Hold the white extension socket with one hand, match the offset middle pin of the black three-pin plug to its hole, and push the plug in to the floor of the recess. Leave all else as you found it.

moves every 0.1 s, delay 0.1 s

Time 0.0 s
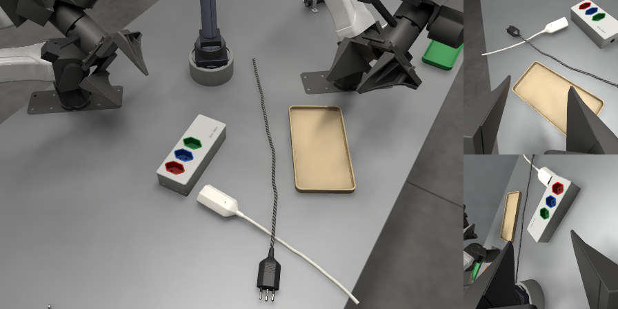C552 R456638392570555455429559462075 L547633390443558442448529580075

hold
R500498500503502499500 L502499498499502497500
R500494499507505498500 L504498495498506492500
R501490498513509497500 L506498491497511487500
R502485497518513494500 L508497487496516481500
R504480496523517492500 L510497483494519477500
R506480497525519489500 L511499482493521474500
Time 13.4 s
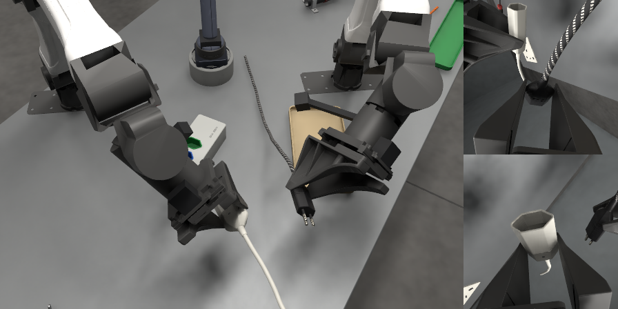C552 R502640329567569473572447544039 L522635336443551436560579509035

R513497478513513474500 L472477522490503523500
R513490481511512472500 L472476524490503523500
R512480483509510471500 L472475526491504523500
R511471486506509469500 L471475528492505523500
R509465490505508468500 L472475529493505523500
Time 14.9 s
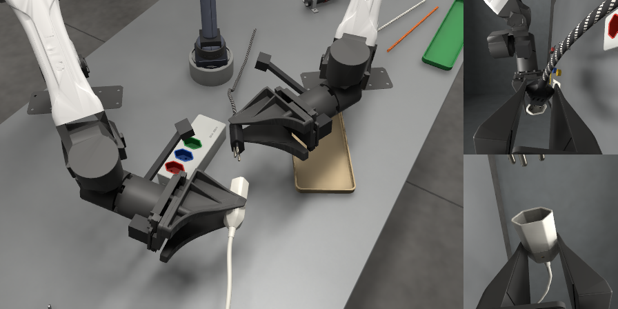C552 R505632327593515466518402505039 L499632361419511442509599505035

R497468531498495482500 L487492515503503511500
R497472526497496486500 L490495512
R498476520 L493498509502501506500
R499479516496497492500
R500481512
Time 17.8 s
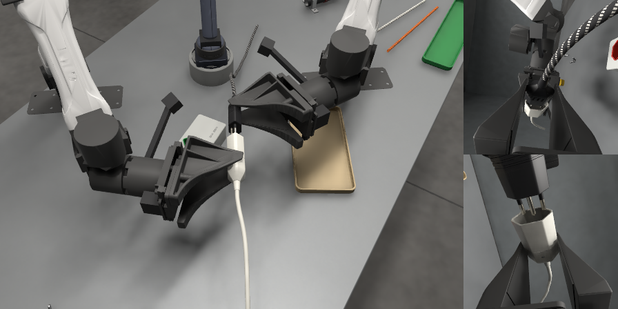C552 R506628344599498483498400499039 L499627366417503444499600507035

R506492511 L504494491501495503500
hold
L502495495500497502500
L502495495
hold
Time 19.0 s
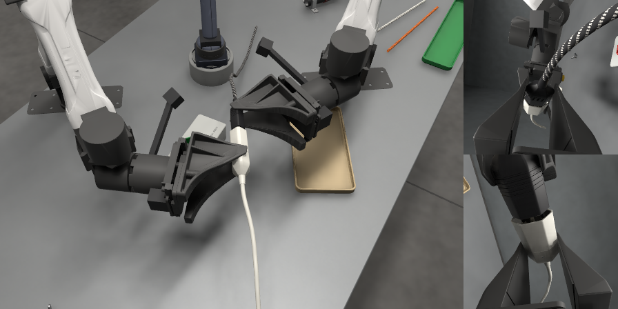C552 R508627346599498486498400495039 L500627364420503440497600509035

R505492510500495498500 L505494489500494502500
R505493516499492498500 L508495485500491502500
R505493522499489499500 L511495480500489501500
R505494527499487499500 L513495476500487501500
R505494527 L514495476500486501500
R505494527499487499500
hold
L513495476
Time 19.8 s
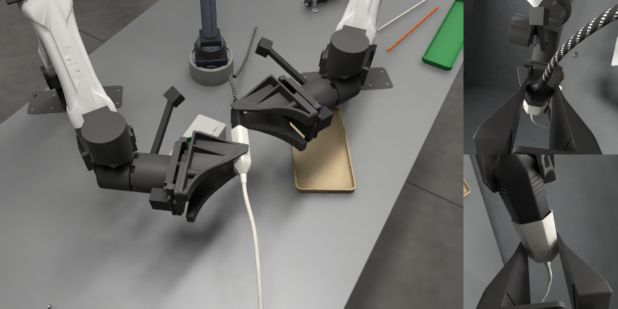C552 R508627347599498487497400494039 L500627363421503439496599510035

R504495528498486499500 L514495474
R504495537497482499500 L519493466499483499500
R503495547496476499500 L526491456499479498500
R502495560496470499500 L533494444499473498500
R501496572496464499500 L540496433499468497500
R498497582496459499500 L547498425499462497500
R495498592496454500500 L555499418499457498500
R492498602495448500500 L564500411499451497500
R489499614495442500500 L574500403499445497500
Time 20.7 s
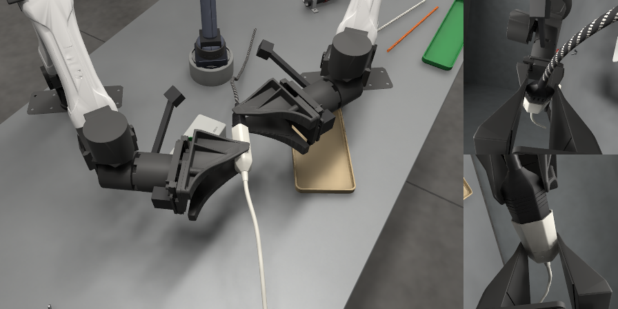C552 R508627348599497490497400495039 L501627361422505438498599511035

R485499625495436500500 L583500397500438496500
R482499634494431500500 L590500392500433496500
R481499635494430501500 L591500393500434496500
L591499395500436496500
L592499394
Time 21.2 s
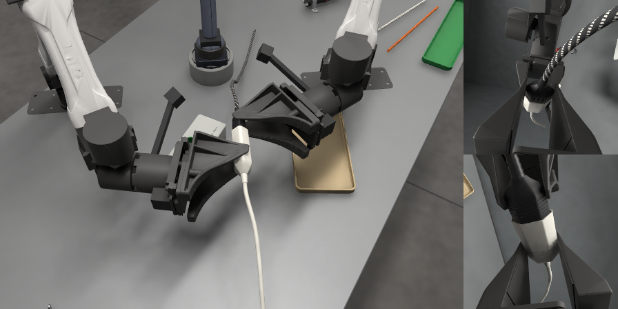C552 R508627349600496491496400494039 L502628358423506437498599511035

R481500631 L591497395499437496500
R485498621494438501500 L582495406498442496500
R489496609495445500500 L570494419497448497500
R493496595495452500500 L559493430497454497500
R495495582496460499500 L548492439497461498500
R497493567497467499500 L539491448496468498500
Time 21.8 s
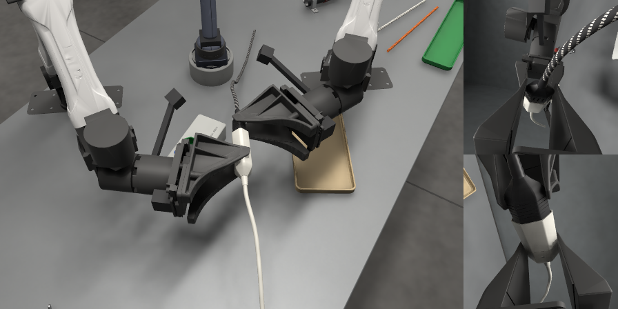C552 R509628348600499490498400495039 L502629358422506437498599513035

R499492552498474498500 L529491458496474499500
R499492538498481498500 L520491468496481499500
R500491524498488497500 L512490479496488500500
R499490509498495497500 L505489490495494500500
R497490494498502497500 L498489502495501501500
R494489480499510497500 L493488513495508501500
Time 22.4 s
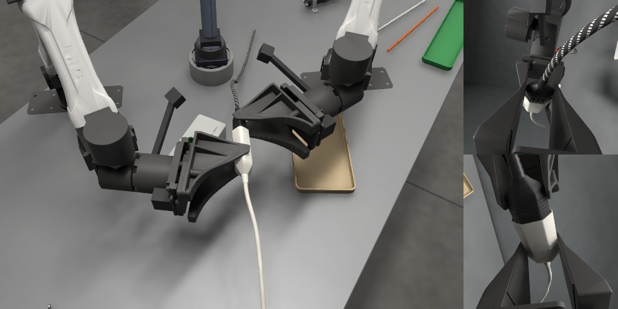C552 R508628347599499488499400495039 L501628359421505439498599511035

R492489470499514497500 L489488522495512502500
R495489480499509497500 L493489513495507501500
R499490496499502497500 L500489501496501501500
R500490500499500497500 L502490498496499501500
L502490497
R500490500
hold
R500490499499500497529
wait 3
R498492499
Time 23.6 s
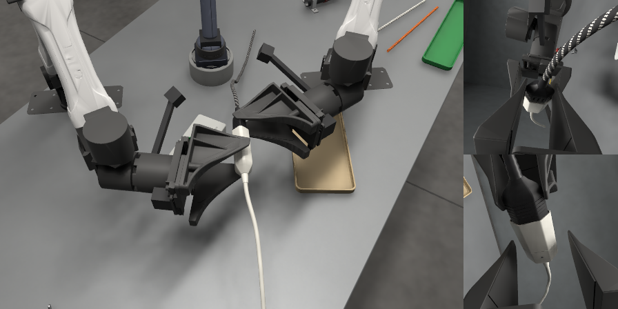C552 R508627346599499487498400495068 L501628360421505439498599511035

R488492502498500498500
R475491506497499499500
R459491509498498499500
R445490513498498500500 L500492498496499500500
R439484514499498500500 L498503490497497494500
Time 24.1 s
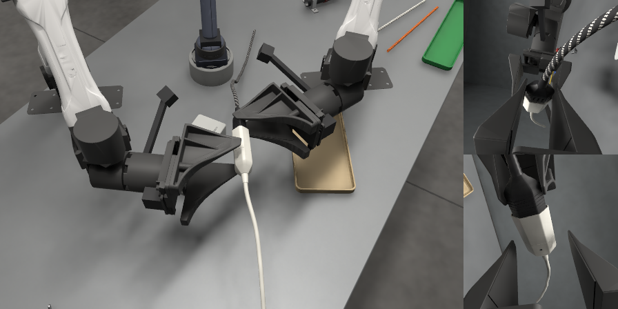C552 R503627346599499486498400494068 L501628360421505439498599511035

R440479515 L497517481499495487500
R451479515499497500500 L495528472500494479500
R463483514501497500500 L494534465499493473500
R477491512 L493538463499494469500
R487498511 L495539467498495467500
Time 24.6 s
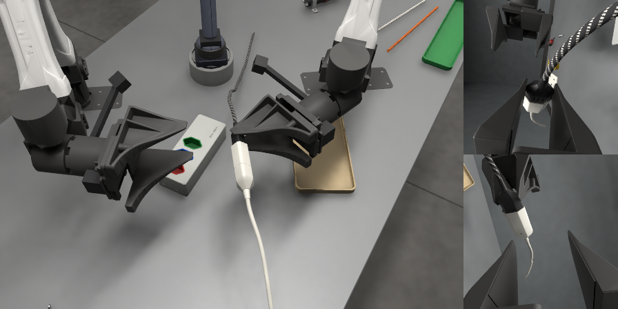C552 R486621348599497485497400498068 L500633354424515436510599511035

L498539471498497466500
L500536476498499466500
L502533479498500466500
L503530482498502466500
L504527485498503467500
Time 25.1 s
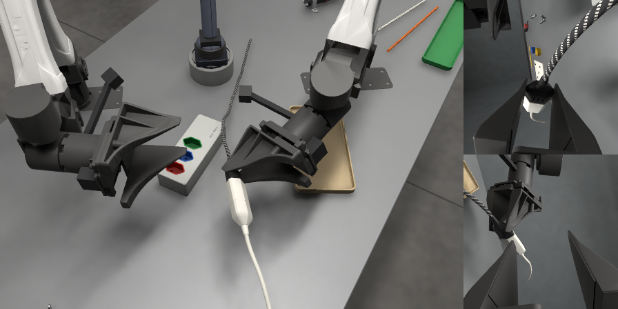C552 R484621349599498487498400496068 L499643345435537434541591511035

L506526488498504467500
L508524491499506467500
L510522493499507467500
L511520496500508467500
L513517497500509468500
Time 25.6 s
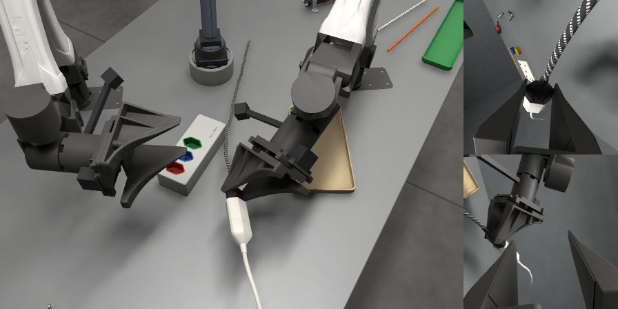C552 R484621349599498487498400496068 L500649342446555436567574507035

L515515500500510468500
L516514502501511469500
L517512504501511469500
L518510505502512469500
L519507506502513470500
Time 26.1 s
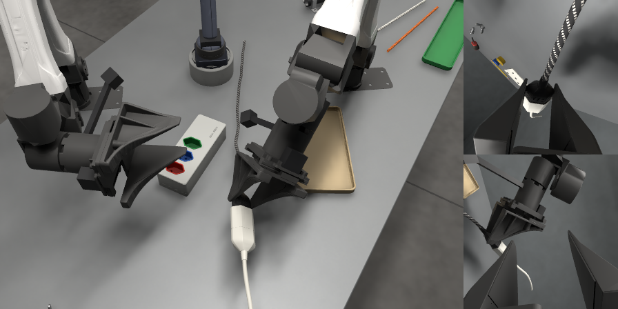C552 R484621349599498487498400496068 L503652341458568440585553501035

L519504506502514470500
L520502506502514471500
L520500505502515471500
L517499502500515473500
L514500498499515475500
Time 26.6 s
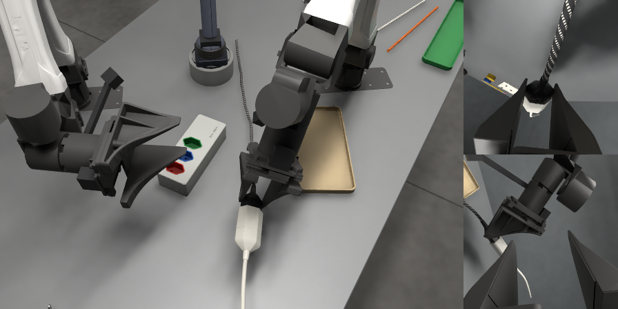C552 R484621349599498487498400496068 L508653343472579446596527490035

L509512495498514479500
L505527494498512483500
L505543498499509486500
L506554503501506490500
L506553505500504493500
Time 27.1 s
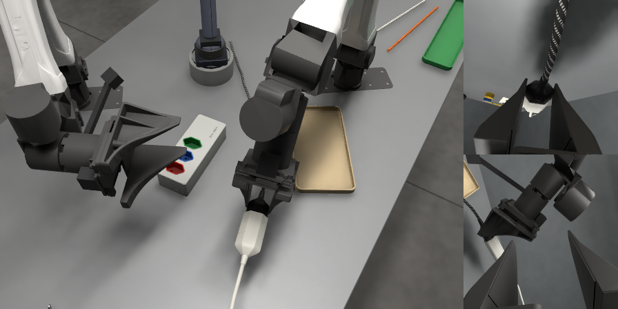C552 R484621349599498487498400496068 L512657343483584449597507478035

L506547506501503495500
L503535503
L499522498498502499500
L497515496497501499500
hold
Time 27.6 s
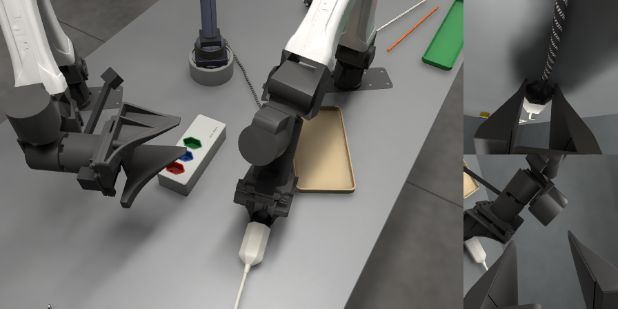C552 R484621349599498487498400496068 L514671345486587452597502475035

hold
hold
L500514501501501499526
hold
hold
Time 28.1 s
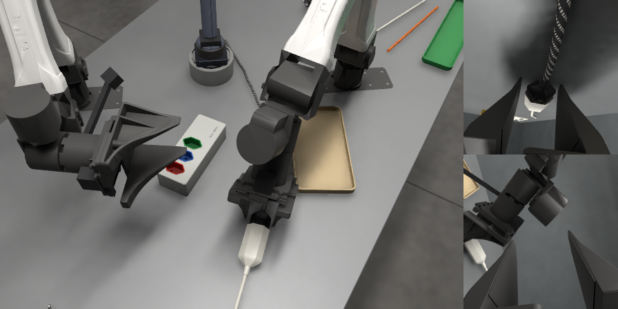C552 R484621349599498487498400496068 L513671345485586451597503475058

L505515502501500497500
L506512502
L509501505503499496500
L512486508504499495500
L513464510504498496500
L514442512502497497500
L511424510499497499500
L506415507494497502500
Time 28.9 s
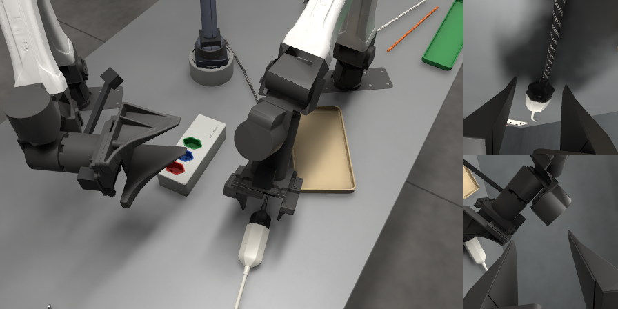C552 R484621349599498487498400496068 L515667348488588455597500475061

L504426506493497503500
L504447509
L506470511499498500500
hold
hold
